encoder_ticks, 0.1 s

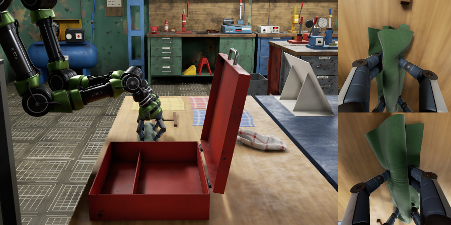R joints -19 10 92 -14 -64 -159, 573 -72 25, 1 0 -100, -100 0 -1, 16, tips 0 -16 141, 12 17 145, -12 18 145. L joints -21 9 94 -15 -65 -158, 560 67 24, 1 0 -100, 100 0 1, 14, tips 0 15 142, 12 -16 145, -12 -17 145. Torso joints 680. Base. Camera 671 -1552 545, -2 96 -27, 100 2 0
1827,2163,3100,1891,1315,242,16,0,-16,141,12,17,145,-12,18,145,1812,2147,3120,1881,1307,255,14,0,15,142,12,-16,145,-12,-17,145,680,0,0,2048

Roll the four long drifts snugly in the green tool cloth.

1826,2162,3107,1891,1305,241,1,0,8,130,12,-5,136,-12,-4,136,1812,2146,3129,1883,1298,251,0,0,-10,129,12,7,135,-12,5,136,680,0,0,2048
